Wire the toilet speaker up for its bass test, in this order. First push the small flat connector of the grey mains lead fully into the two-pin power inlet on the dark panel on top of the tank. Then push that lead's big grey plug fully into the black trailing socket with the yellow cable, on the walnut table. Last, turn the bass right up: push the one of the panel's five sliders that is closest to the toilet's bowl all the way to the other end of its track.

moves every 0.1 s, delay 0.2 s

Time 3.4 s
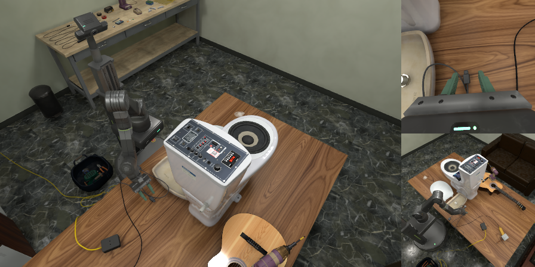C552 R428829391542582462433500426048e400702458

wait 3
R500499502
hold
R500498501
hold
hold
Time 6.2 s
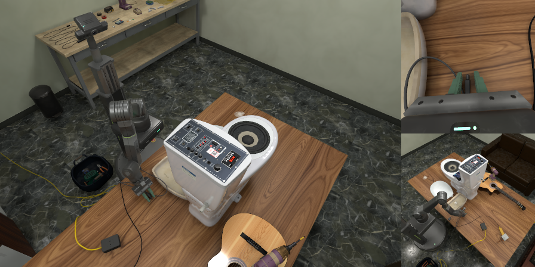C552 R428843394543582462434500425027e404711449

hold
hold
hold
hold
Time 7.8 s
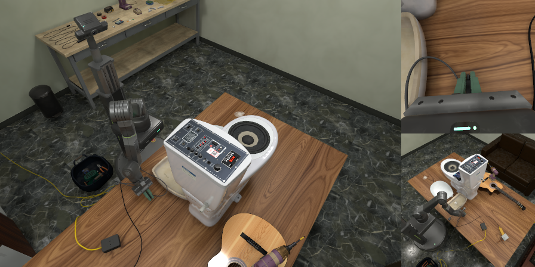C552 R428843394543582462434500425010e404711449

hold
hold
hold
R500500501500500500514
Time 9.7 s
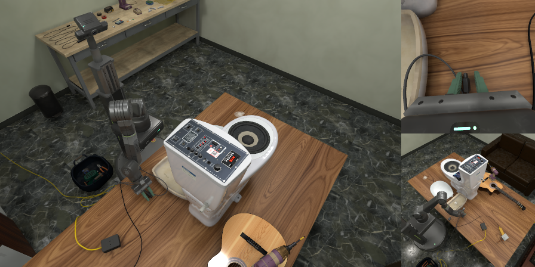C552 R426843396543582462434500425029e403710450

hold
hold
hold
hold
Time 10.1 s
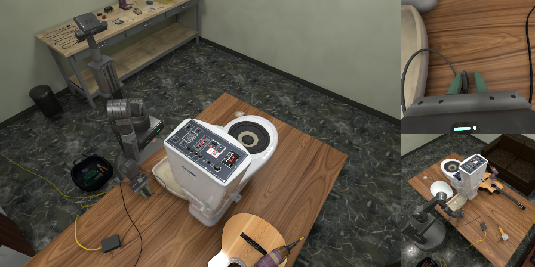C552 R424843398543582462434500425029e402709450

hold
hold
hold
hold
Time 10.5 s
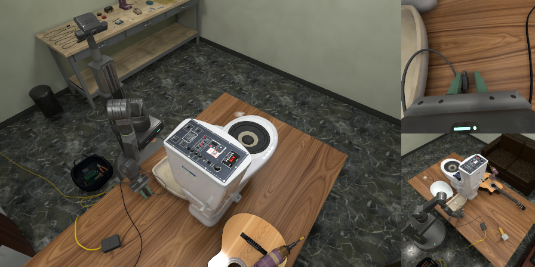C552 R424843398543582462434500425029e402709450

hold
hold
hold
hold
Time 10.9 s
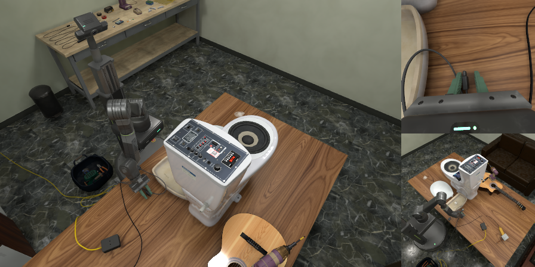C552 R424843398543582462434500425029e402709450

hold
hold
R500495501
R499492502500500500505
R498493504
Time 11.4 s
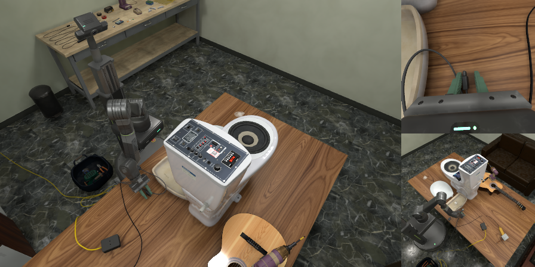C552 R424843398543582462434500425029e402709450

R497495506
R496498508
R495500509
R496503507
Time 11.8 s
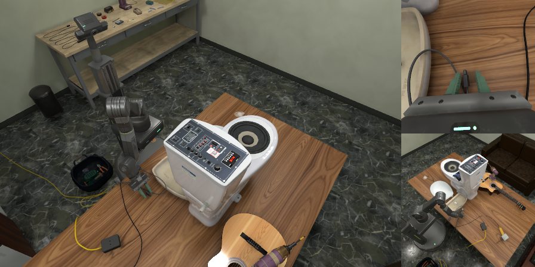C552 R423840400543582462434500425034e401707452

R497504504
R498503503
hold
hold
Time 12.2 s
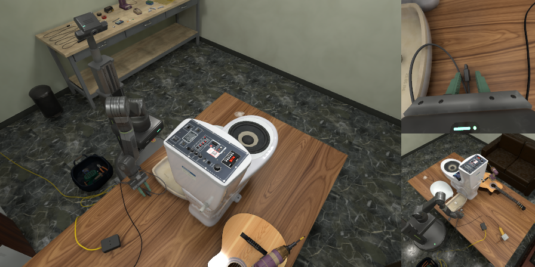C552 R421842402543582462434500425034e400708452

hold
R500500501500500500466
hold
R500499500
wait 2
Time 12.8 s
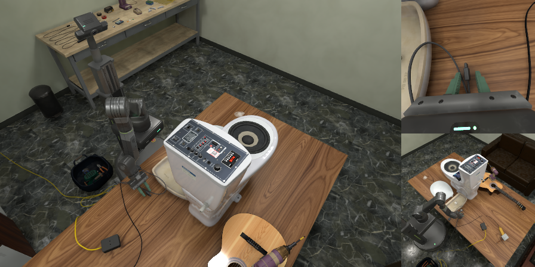C552 R421842403543582462434500425030e400708452

hold
hold
hold
hold
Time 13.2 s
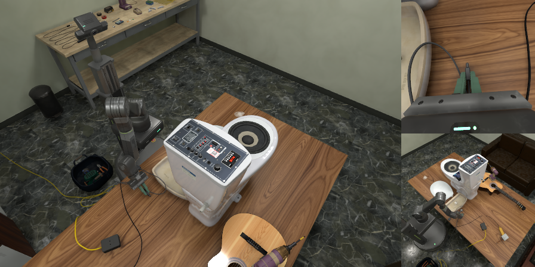C552 R421842402543582462434500425010e400708452

hold
hold
hold
hold
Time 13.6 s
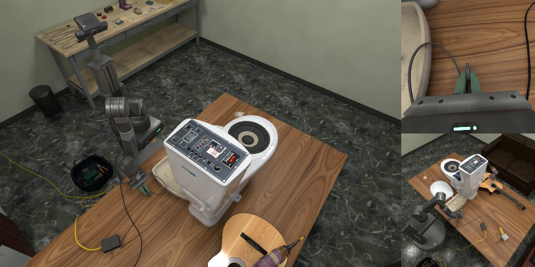C552 R421842402543582462434500425010e400708452

hold
hold
hold
hold
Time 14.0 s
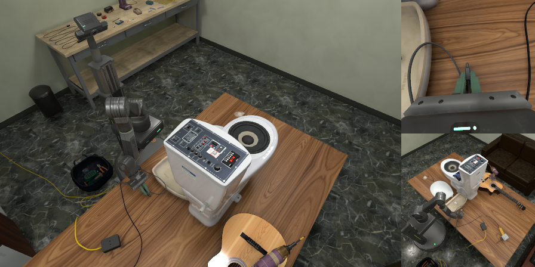C552 R421842402543582462434500425010e400708452

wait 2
R500497501
R500492501e499492500
R500485501e499486499
R500480501e499481499
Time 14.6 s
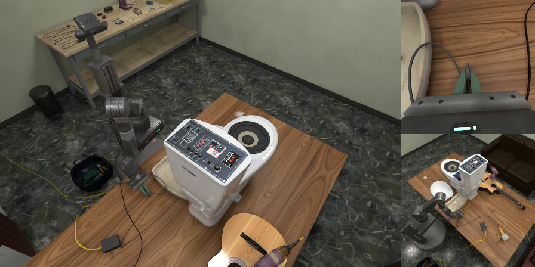C552 R421842402543582462434500425010e400707452

R500477501e499478501
R500474501e498476503
R500476501e498478502
R500479501e499480500
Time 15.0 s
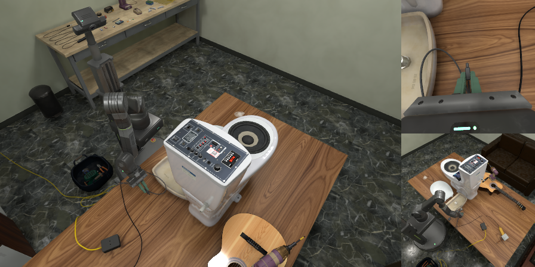C552 R421833403543582462434500425010e400699453

R500480501e499481499
R500479501e499480500
R500480501e499481499
R500480501e499481499
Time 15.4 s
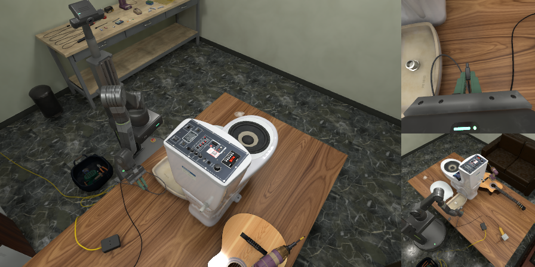C552 R421824403543582462434500425010e399690453

R500481501e500481499
R500480501e500481499
R500479501e500480499
R500478501e499479500
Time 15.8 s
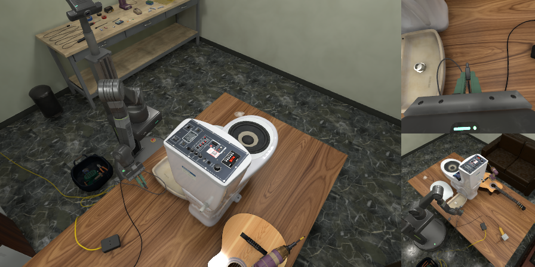C552 R421815403543582462434500425010e399681453

R500479501e499480500
R500480501e499481500
R500480501e499481500
R500480501e500481499
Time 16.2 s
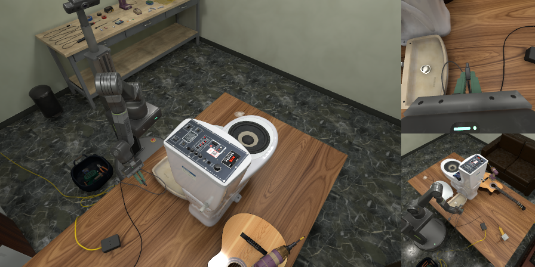C552 R421806403543582462434500425010e399672453

R500483501e500483497
R501487501e501487495
R501493501e501493496
hold
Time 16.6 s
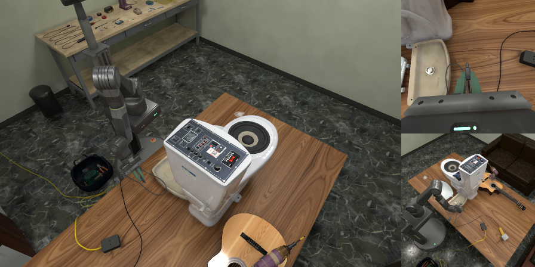C552 R420798403543582462434500425010e399664453

R500499501
hold
hold
hold
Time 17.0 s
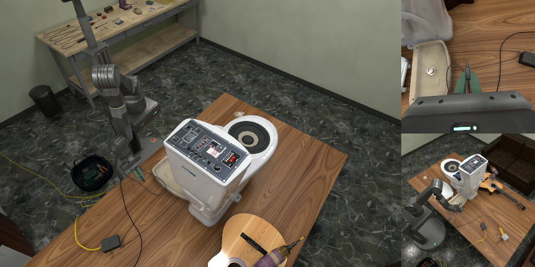C552 R421796402543582462434500425010e400662452

hold
hold
hold
R503491502498497503500
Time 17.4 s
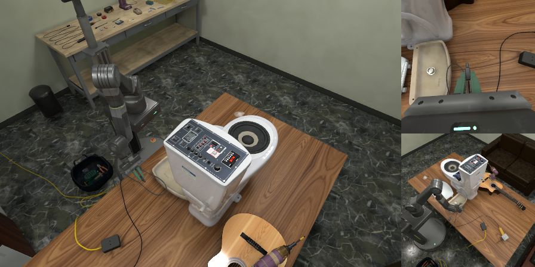C552 R421796402543582462434500425010e400662452

R507482504496493506500
R513470507493489511500
R517460509490486515500
R520452510489487517500
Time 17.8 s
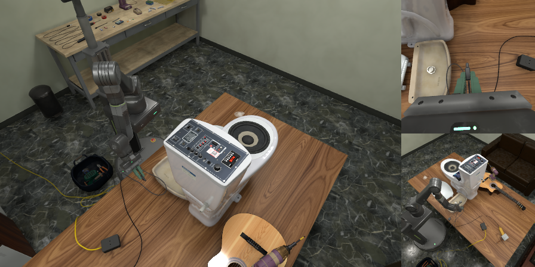C552 R423791403541583462440493420010e403655459

R520450510489489517500
R520451509490492516500
R519453508491495515500
R518452508490497514500
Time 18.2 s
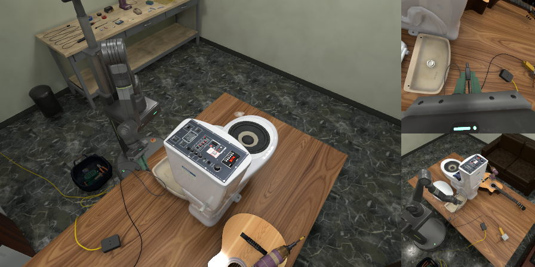C552 R430773407529585455459469414010e409644476

R519451508490497514500
R520448509488493517500
R521446510487489522500
R520444510488486527500
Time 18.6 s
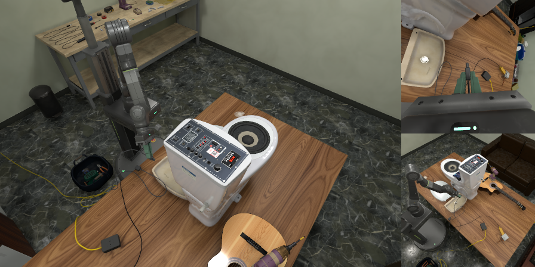C552 R439752410513582444473449419010e410634498

R519445510490483530500
R519443511491482532500
R519441512493484534500
R520440514495486534500
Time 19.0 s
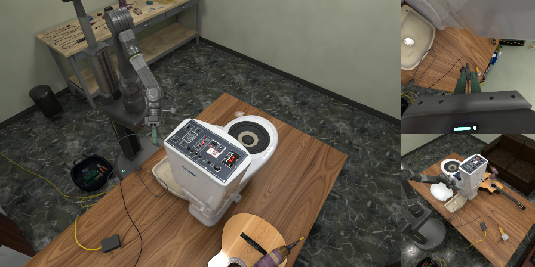C552 R448727415497572431514432428010e408630514

R520440515497489533500
R519440516500491531500
R519440516502493528500
R519440516504496525500
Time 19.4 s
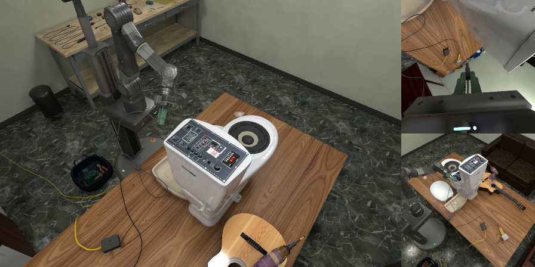C552 R457701421479560423561446442010e406629521

R521442515506498522500
R527447506507500518500
R534455495508502514500
R538471482508504510500
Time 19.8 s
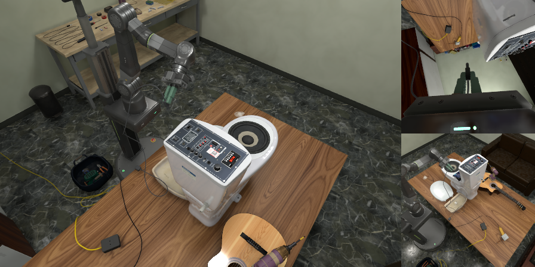C552 R466674428463554424580477445010e412630521

R537486475507505507500
R527495477505504504500
R516498484502503502500
R505498493
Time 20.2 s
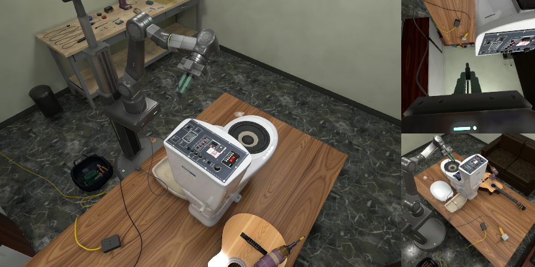C552 R482661423451556433580498439010e434638510

R500499498500500500500
hold
hold
hold
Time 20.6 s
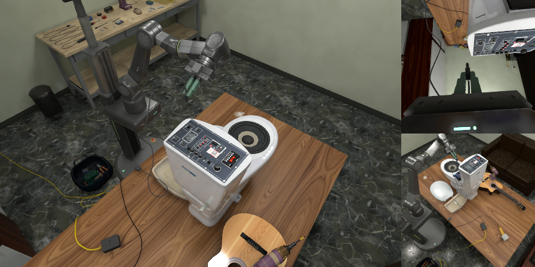C552 R486660419448557436578500437010e442643505

hold
hold
R498500500
hold
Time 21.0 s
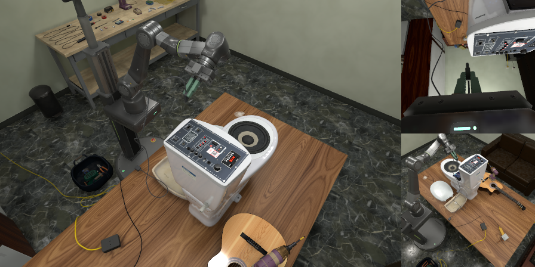C552 R487660419448557436578500437010e442643505

hold
hold
hold
hold
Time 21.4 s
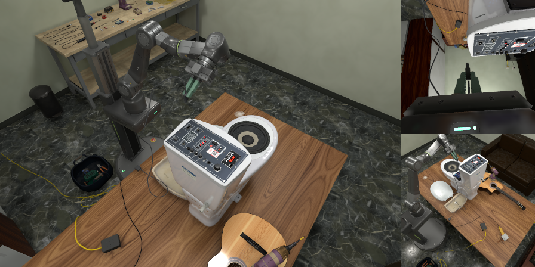C552 R486660418448557436578500437010e442643505

hold
hold
hold
hold
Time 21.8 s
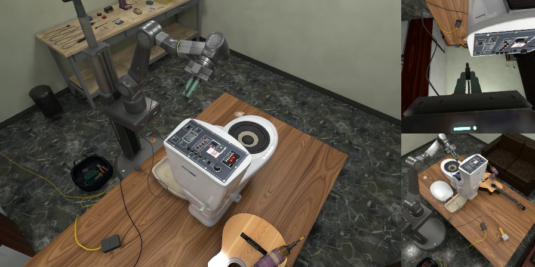C552 R486660418448557436578500437010e442643505

hold
hold
hold
hold
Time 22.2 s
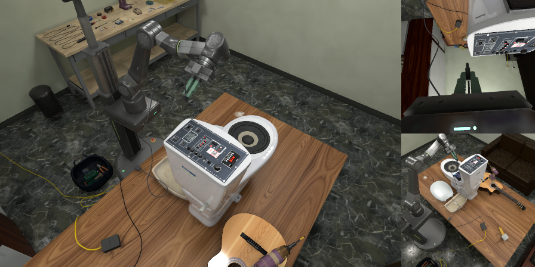C552 R486660418448557436578500437010e442643505

R499503495
R500508488
R501515478500501500500
R501520472
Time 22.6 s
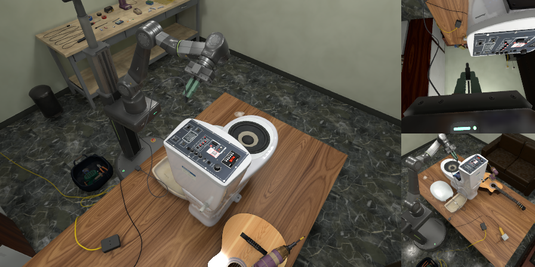C552 R486661417449557436578500438010e442643504

R502524473500501500500
R502524479
R503520487
R503515494
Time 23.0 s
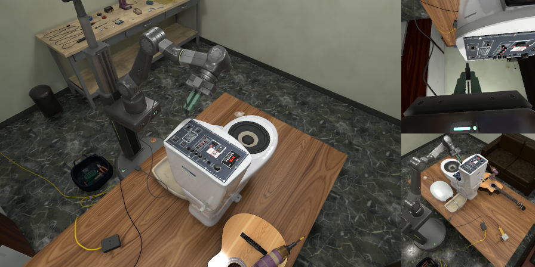C552 R488670406447557437577501436010e446648498

R501508499
hold
hold
hold
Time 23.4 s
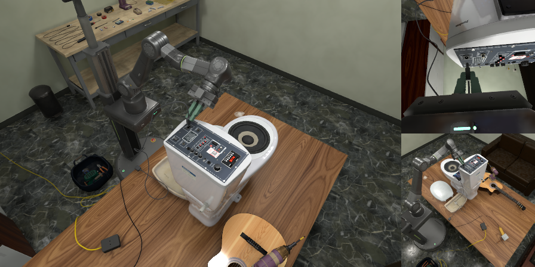C552 R489677402447557437577501436010e448650495

hold
hold
hold
hold
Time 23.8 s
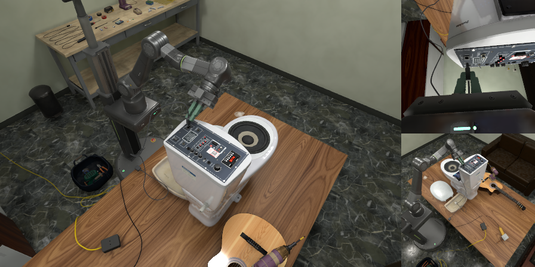C552 R489677402447557437577500436010e448650495

hold
hold
hold
hold
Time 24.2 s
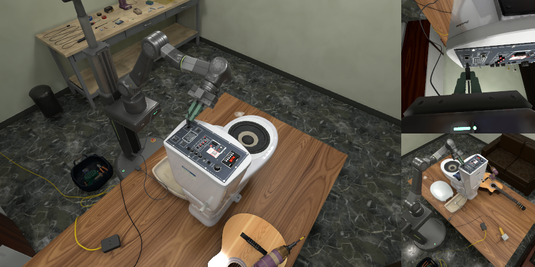C552 R489677402447557437577500436010e448650495

hold
hold
hold
hold
